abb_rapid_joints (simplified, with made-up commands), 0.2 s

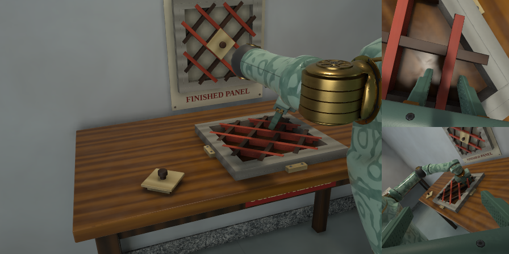R joints 20 51 49 118 -81 110 -43, 382 -349 328, 34 93 -15, 84 -37 -39, 110. L joints 108 19 -109 77 -135 100 88, 641 169 24, 20 32 -93, 85 -53 0, 40. Torso joints 183. Base. Camera -433 525 484, 92 -5 -38, -8 -100 -5
T_ROB_R: MoveAbsJ [20.1,51.2,49.2,117.6,-81.3,109.7,-42.7], v10, fine, tool0;
T_ROB_R: g_MoveTo 110.0;
T_ROB_L: MoveAbsJ [107.9,19.0,-108.7,76.9,-134.9,99.7,88.1], v10, fine, tool0;
T_ROB_L: g_MoveTo 40.3;
Set_torso [182.6];
Set_base [0.0,0.0,0.0];

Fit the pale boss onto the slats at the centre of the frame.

T_ROB_R: MoveAbsJ [20.0,51.2,49.3,117.6,-81.3,109.8,-42.8], v10, fine, tool0;
T_ROB_L: MoveAbsJ [110.1,19.4,-108.5,78.1,-134.1,101.3,87.2], v80, fine, tool0;
Set_base [-0.1,0.0,0.0];
